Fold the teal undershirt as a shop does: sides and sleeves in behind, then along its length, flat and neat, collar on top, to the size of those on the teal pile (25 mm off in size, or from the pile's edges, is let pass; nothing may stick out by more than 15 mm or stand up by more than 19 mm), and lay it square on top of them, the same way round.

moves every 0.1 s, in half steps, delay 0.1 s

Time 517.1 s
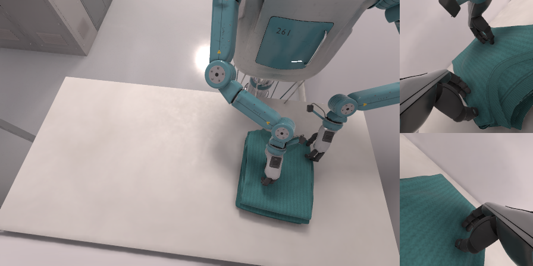C567 R567689288500600500479500402030t515524625i521569626m504569625e518632362 L616690314500600500521500598036t515479625i522428625m504428625e689616351

R499472508488498502500t500501500 L502472502496500501500
R496476517484498502500 L503474506492502501500
R493478523482498504500 L505476509488502502500
R490478530480498505500 L508476515484502504500
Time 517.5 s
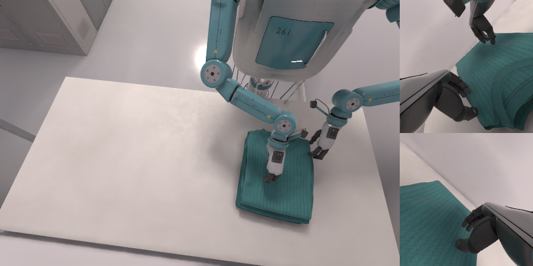C567 R567683290499600491480491402030t515524625i521569625m504570625e512633364 L616684314499600496522505598036t515479625i522428625m504428625e692615353

R489480538480498505500 L510476517482502504500
R486482546478498503500 L513480521482502504500
R485486552478496503500e457514530 L513484523482504504500
R483490553476496505500e460512531 L511492525480504505500
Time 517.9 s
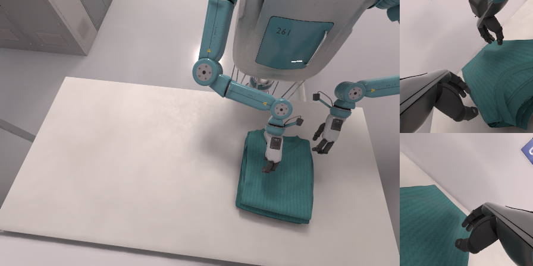C567 R564678299496597476483475405030t515524625i521569625m504570625e504637370 L619679318496598483523517596036t515479625i522428625m504428625e697614358

R485496552476498505500e466516535 L509496525476502505500
R487500552476498503500e470518536 L509500525474500505500
R489502552474498503500e475518538 L509502525472500506500
R487504552474498503500e477516537 L507504525471500508500
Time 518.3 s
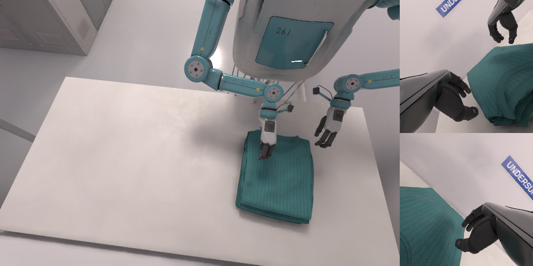C567 R561677308494592461485460409030t515524625i521569625m504570625e499639376 L621678322492595469523532592036t515478625i522428625m504428625e699616363

R487504554474496503500 L509506525471500508500
R489504554476496503500 L507506523473500508500
R491506552476498503500 L507506523472500506500
R491508552476498503500 L507506523472500506500
